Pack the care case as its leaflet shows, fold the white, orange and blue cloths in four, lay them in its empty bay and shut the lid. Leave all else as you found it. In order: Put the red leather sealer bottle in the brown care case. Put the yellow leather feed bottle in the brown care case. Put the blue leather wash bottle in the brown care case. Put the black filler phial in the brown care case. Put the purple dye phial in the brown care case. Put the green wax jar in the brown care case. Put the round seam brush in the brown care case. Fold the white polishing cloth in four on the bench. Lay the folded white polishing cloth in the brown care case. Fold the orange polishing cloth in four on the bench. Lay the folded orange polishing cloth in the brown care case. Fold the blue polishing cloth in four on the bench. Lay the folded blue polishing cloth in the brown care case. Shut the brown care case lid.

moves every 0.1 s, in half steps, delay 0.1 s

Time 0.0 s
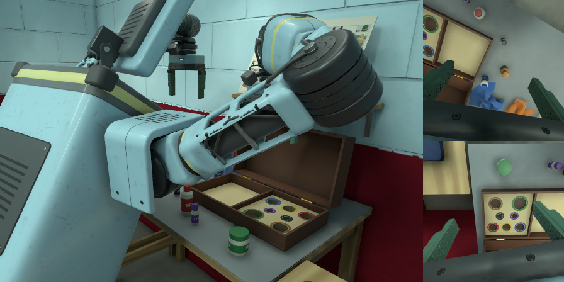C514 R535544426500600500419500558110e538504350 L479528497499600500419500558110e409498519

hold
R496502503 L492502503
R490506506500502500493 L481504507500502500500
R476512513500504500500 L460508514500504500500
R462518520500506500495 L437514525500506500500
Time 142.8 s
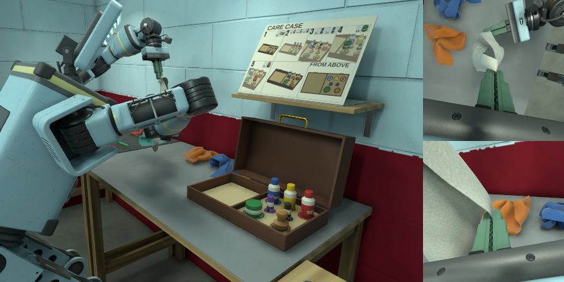C514 R464574576532524591594500467002e490524473 L444520584518597481426500432002e368506606

R502494496498482499500e501492470 L501508507
R502494496497476501500 L500510509
R501494494497472501500 L499512511502500501500
R499492493496470498500 L499512511
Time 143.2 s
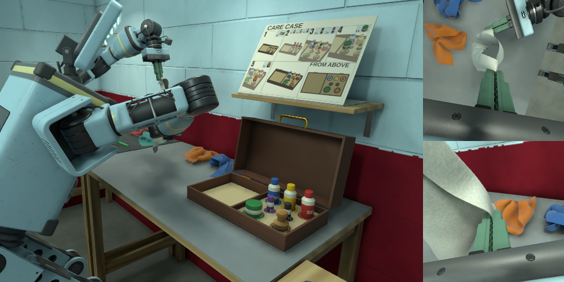C514 R464573575520526595598500480002e492523465 L444521586517597481426500432002e368507607

R500492491496468498500 L499512511e493500506
R500492491496468500500 L499512511
R502492492497470501500 L498512510502500501500
R500492491497470501500 L499514511
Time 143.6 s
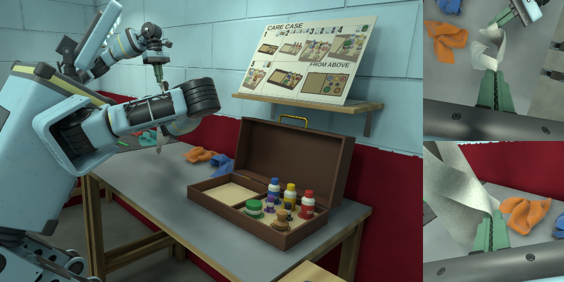C514 R464571574498528596600499503002e492524455 L443524588517597482426500432002e367507608

R500492491496470498500 L499514511
R500492491496468498500 L499514511501500503500
R498492490496468500500 L498514513
R501492489497470501500 L499514511
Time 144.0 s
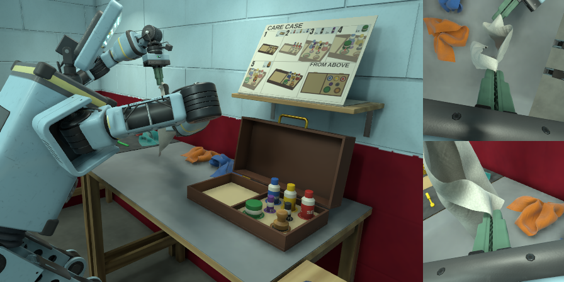C514 R464570572477531592597499525002e493528449 L443527590516597483426500433002e366509610

R501492489497470501500 L499512511
R501492489496470498500 L499512511502500501500
R502490487496470498500 L499514511
R502488490493474497500 L499514511
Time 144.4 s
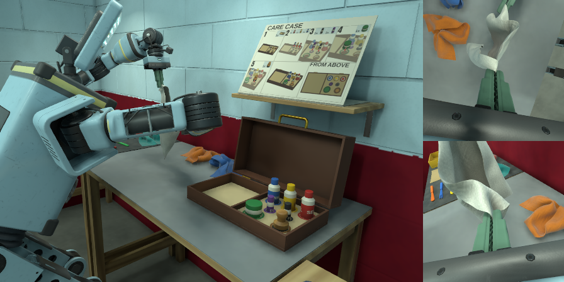C514 R464568569457534584589499545002e494533448 L443530593515597484426500433002e366511611

R505486494486482493500 L499512511
R505484498480490486500 L499512511502500501500
R507482499477494483500 L499514511
R510480498475496482500 L499514511
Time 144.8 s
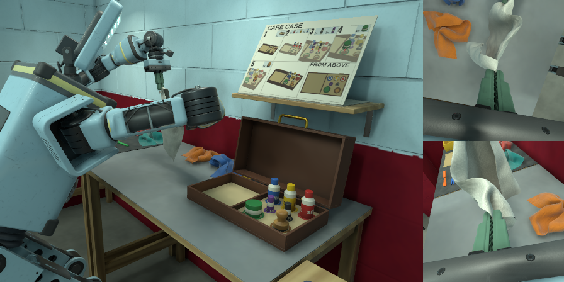C514 R466565568451546574583499556002e492523452 L443533595514598484426500433002e365512612

R512480497475496482500e482448525 L499514511502500501500
R512480497475494482500e485462526 L499512511
R512480497475494482500e485466526 L499512511
R512478497475496482500e484468528 L499514511
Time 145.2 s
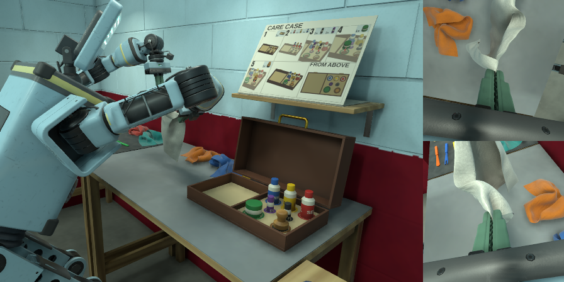C514 R469560567456565562581498559002e488513457 L443536597514598485426500433002e364513613

R512478497475496482500e486474529 L499514511502500501500
R512478497477496483500e487478532 L499514511
R512480497477496483500e486482533 L499514511
R512478497475494482500e486484538 L499514511501500503500
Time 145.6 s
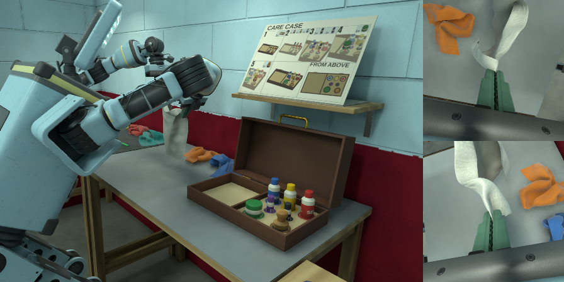C514 R472556567464580549579498561002e485508463 L442539599514598486426500433002e364515614

R512476497475494482500e486486540 L499512511
R513476495475494482500e486488540 L501512512
R515478496475496482500e485492541 L501514512
R515478496477496483500e486492544 L499512511502500501500
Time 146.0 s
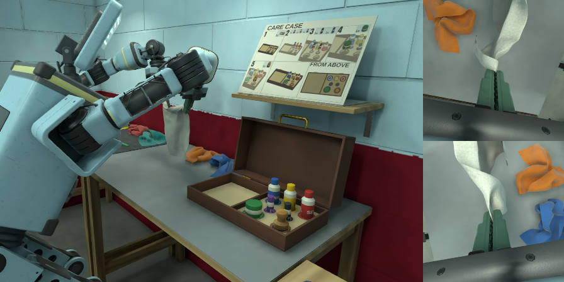C514 R475551566475591532576499565002e482506472 L442542602512598486426500433002e364516615

R513478495477494483500e484494543 L499514511
R513478495479494483500e485496541 L500512509
R510486498484496488500e489500532 L499510506
R507490499490498493500e492500521 L500504504
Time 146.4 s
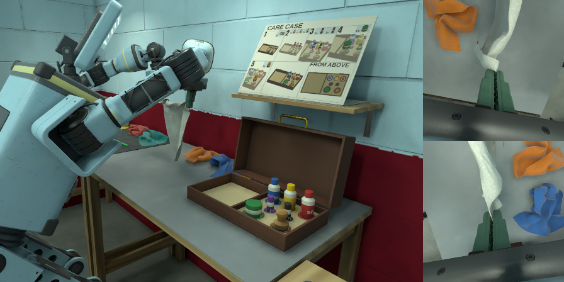C514 R478546565486598516574500567002e479505481 L442544604512598487426500433002e363517616

R503496499495500496500e497500512
L500500500
hold
hold
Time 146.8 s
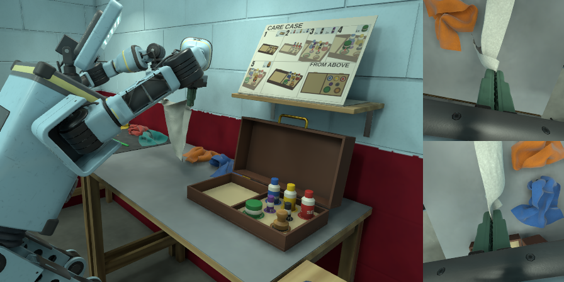C514 R478545565489598513574500567002e478505482 L442545604512598487426500433002e363518616

hold
hold
hold
hold
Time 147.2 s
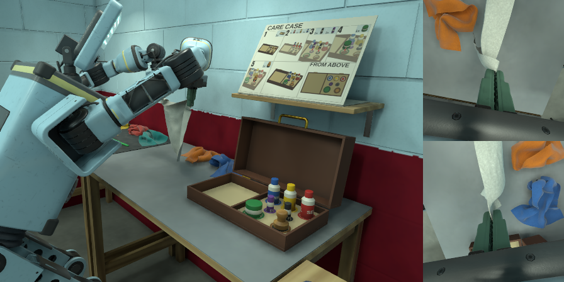C514 R478545565488598513574500567002e479505482 L442545604512598487426500433002e363518616

hold
hold
hold
hold
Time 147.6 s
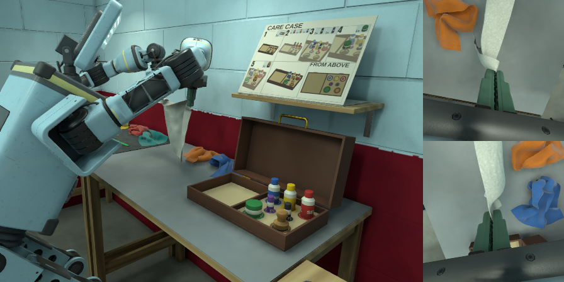C514 R478545565488598513574500567002e479505482 L442545604512598487426500433002e363518616

hold
hold
hold
hold
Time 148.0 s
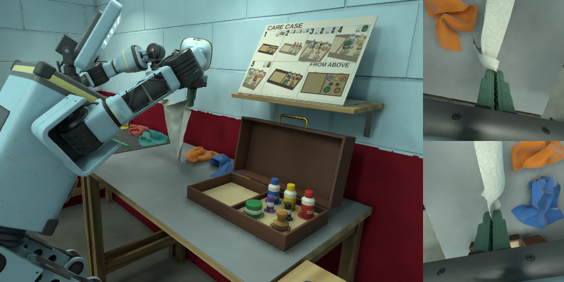C514 R478545565488598513574500567002e479505482 L442545604512598487426500433002e363518616

hold
hold
hold
hold
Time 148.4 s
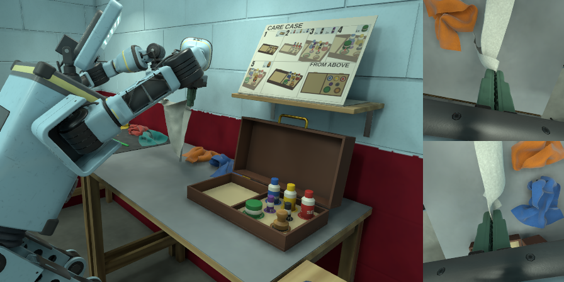C514 R478545565488598513574500567002e479505482 L442545604512598487426500433002e363518616

hold
hold
hold
hold
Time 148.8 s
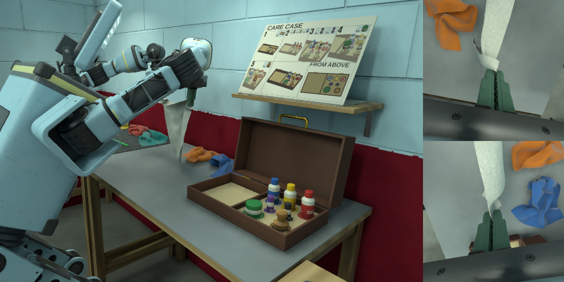C514 R478545565488598513574500567002e479505482 L442545604512598487426500433002e363518616

hold
hold
hold
hold
hold
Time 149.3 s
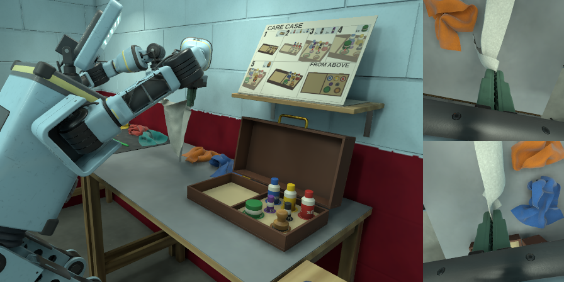C514 R478545565488598513574500567002e479505482 L442545604512598487426500433002e363518616

hold
L500500500502494501500
L500500500502488501500
L500500500499480502500
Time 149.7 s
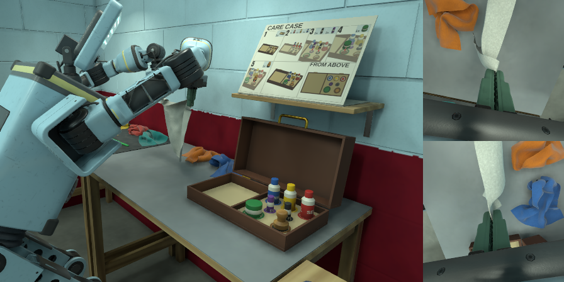C514 R478545565488598513574500567002e479505482 L442545604512599488429500430002e363517616

L499500502499470502500
L500500500501464503500
L500500500501462503500
L502500501501464503500
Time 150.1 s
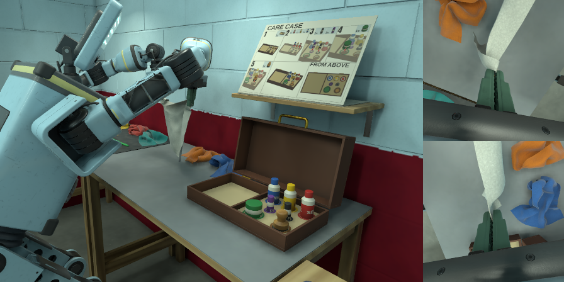C514 R478545565488598513574500567002e479505482 L442545604513599491448499414002e363516616

L502500501499464502500
L500500500499462502500
L499500502501462503500
L499500502501464503500
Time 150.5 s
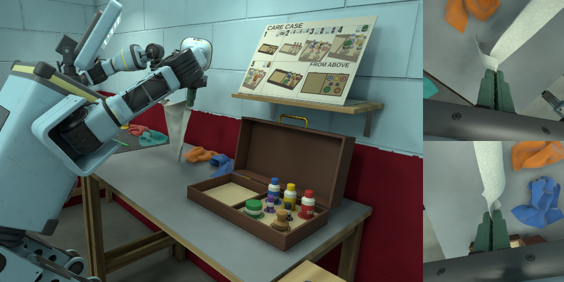C514 R478545565488598513574500567002e479505482 L442545605513599495474498403002e362515615

L500500500501464503500
L500500500501464503500e499486493
L500500500501464503500
L498498499499464502500
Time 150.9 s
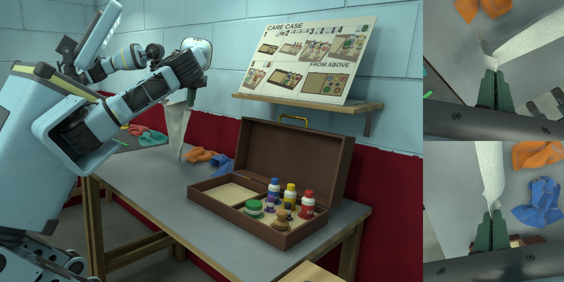C514 R478545565488598513574500567002e479505482 L442545605511599499501499400002e362512614

L500500500499462502500
L500500500501462503500
L500500500501462503500
L500500500501464503500
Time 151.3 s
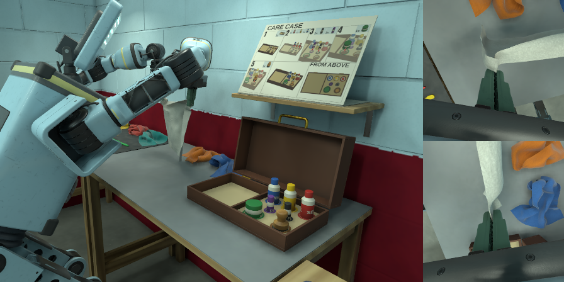C514 R478545565488598513574500567002e479505482 L442545605510600502529499404002e363511613

L497500501501464503500
L497500501499464502500
L499500502497462501500
L499500502497462501500
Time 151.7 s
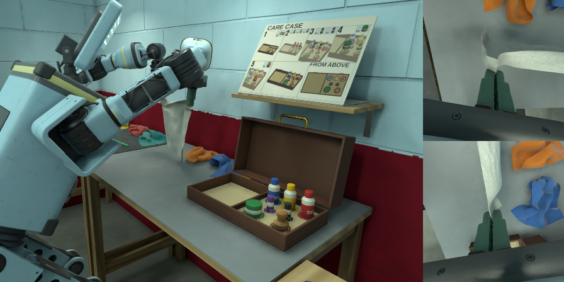C514 R478545565488598513574500567002e479505482 L442545605507600504553499415002e363510612

L499500502499464502500
L499500502499464502500e502488492
L499500502497462501500
L497500501497462501500
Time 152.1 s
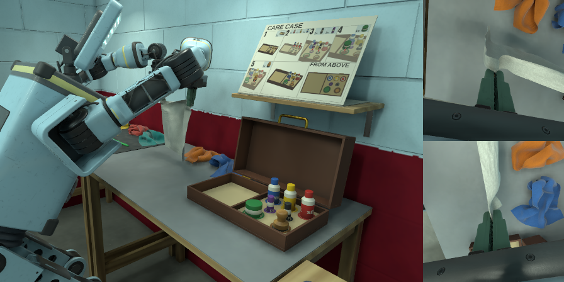C514 R478545565488598513574500567002e479505482 L442545605506600504574499433002e364508610

L497502501497462501500
L500500500497464501500
L500500500497464501500
L499500502497464501500
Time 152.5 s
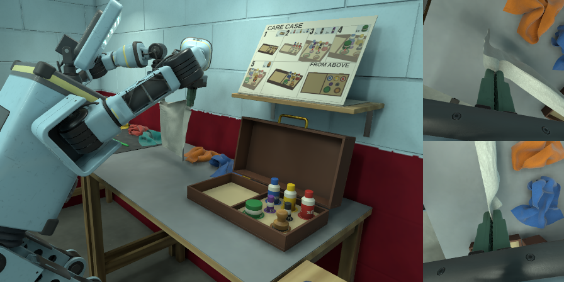C514 R478545565488598513574500567002e479505482 L442545605504600504590498456002e364507610

L499500502497462501500
L499500502497462501500
L499500502499464502500
L497500501499464502500
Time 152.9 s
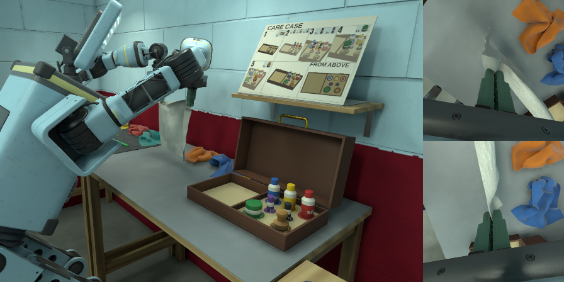C514 R478545565488598513574500567002e479505482 L442545605502600503598498482002e365506609

L497500501497462501500
L499500502497462501500
L499500502497462501500
L500500500497464501500e501492494
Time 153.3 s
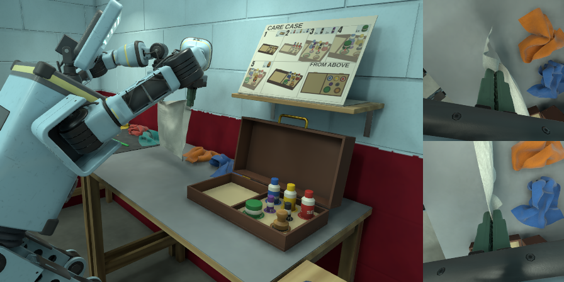C514 R478545565488598513574500567002e478505482 L441545605501600501599499511002e365506608

L499500502499468502500
L499500502499476502500
L499500502499484502500
hold
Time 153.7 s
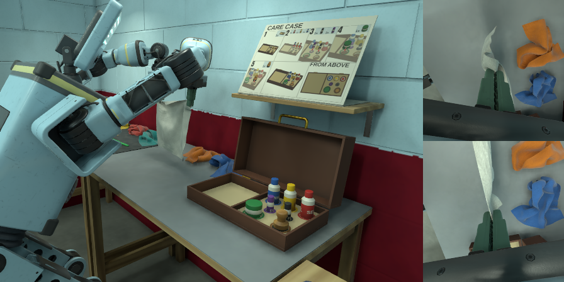C514 R478545565488598513574500567002e479505482 L441545605500600500596500529002e365505607

hold
hold
hold
hold
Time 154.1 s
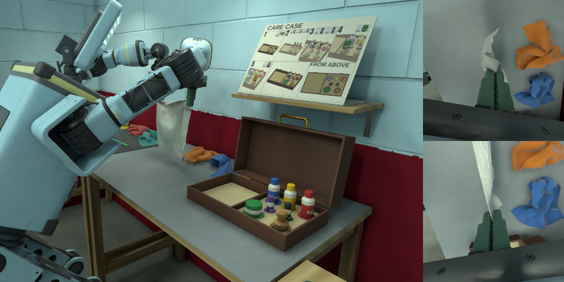C514 R478545565488598513574500567002e478505482 L441545605500600500596500529002e365505607

hold
hold
hold
hold
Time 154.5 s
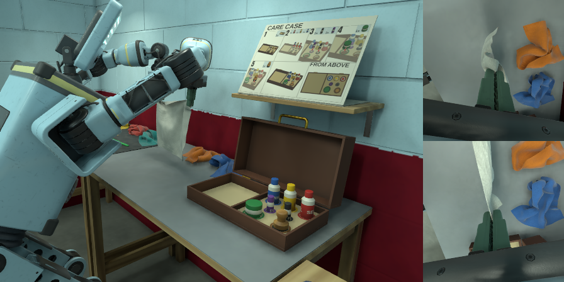C514 R478545565488598513574500567002e478505482 L441545605500600500596500529002e365505607

hold
hold
hold
hold
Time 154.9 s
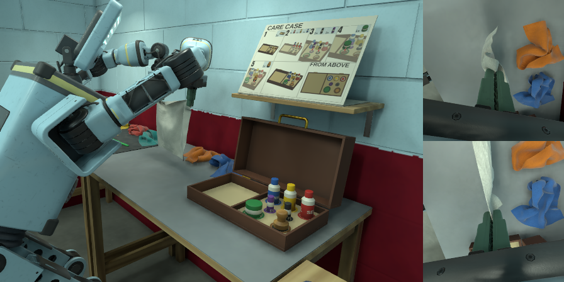C514 R478545565488598513574500567002e478505482 L441545605500600500596500529002e365505607

hold
hold
hold
R508498502 L503500508502498501500
R517498506 L508500515
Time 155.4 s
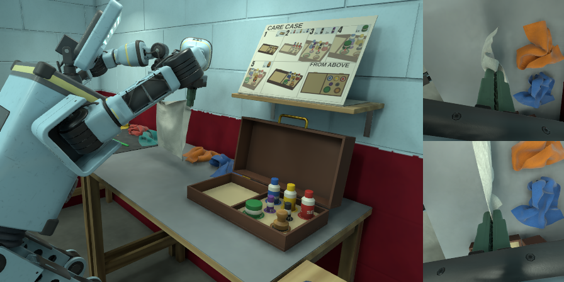C514 R478545565488598513574500567002e478505482 L442545606500600500595500530002e366505607

R530496512 L518500526500496500500
R542496520 L527498537502494501500
R544498519 L526500539501494503500
R537504511 L518506533501494503500
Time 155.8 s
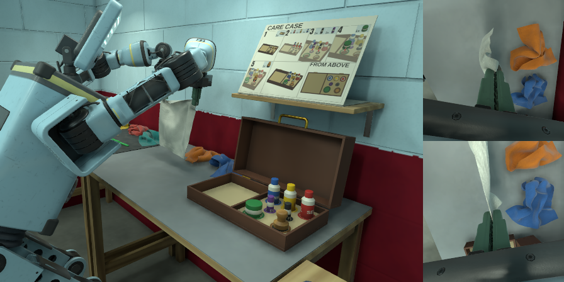C514 R485545569488598513574500567002e477507488 L447544611501600499594500533002e372507604

R518514495 L499516515504496502500
R495524482 L479528497
R480532473 L469534485
R475534468 L465538481
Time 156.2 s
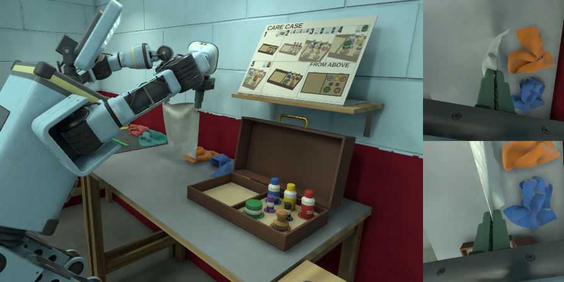C514 R484549568488598513574500568002e480509485 L445549610501600499594499535002e369508607

R476536466 L464538478
R474536466 L464538478
R473536467e512500466 L466538479
R473536467e509498467 L464540478
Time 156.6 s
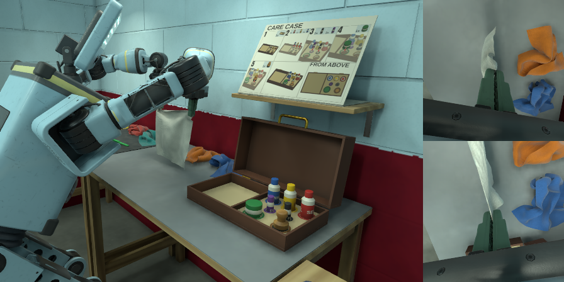C514 R478557561488598514574499568002e483509477 L439557604501600499594499535002e361509612

R473536467 L464540478e472498513
R473536467 L466538479
R473538467 L465538477
R473538467 L465540477
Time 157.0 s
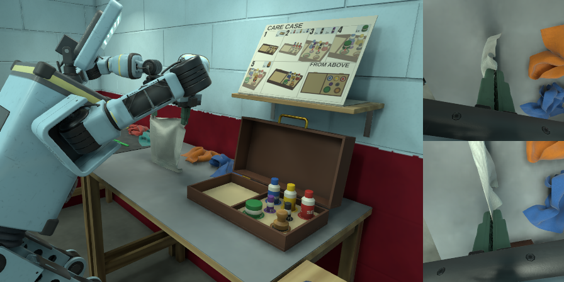C514 R471565556488598514574499568002e485510471 L432565598501600499594499535002e356509615

R473536467 L464540478
R473536467 L466540479
R473538467 L464540478
R473538467 L465538477
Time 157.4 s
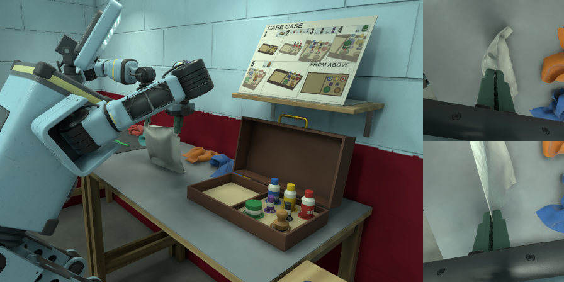C514 R465573550488598514574499567002e487512466 L425573593501600499594500535002e352511618

R473538467e503504484 L465540477
R473538467e502502487 L465540477
R473536467498500499500e502502486 L465540477
R472536467e504508487 L464538478
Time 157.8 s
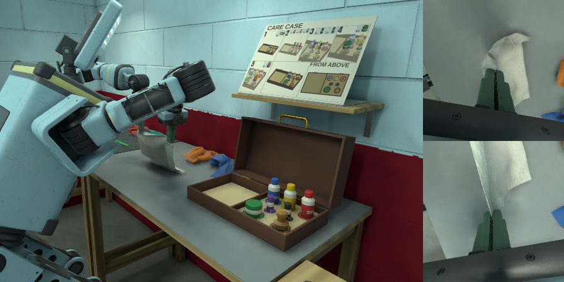C514 R458581543488598514574500568002e488513463 L419581587501600499594499535002e349512619

R472538467e510522487 L464540478
R473538469e514530489 L465540477
R474536470 L465540477
R474534470 L467536480
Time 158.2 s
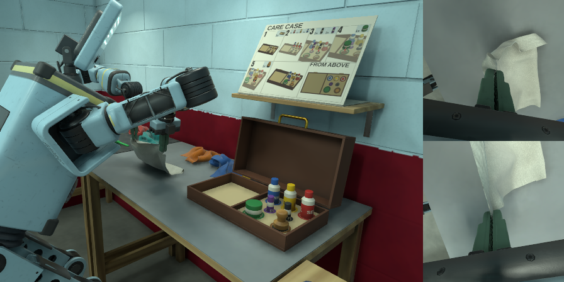C514 R452589538488598514574500568002e490518461 L412589581501600499594500535002e348514621

R481526475 L474526485
R491516482 L482518491
R498508490
hold
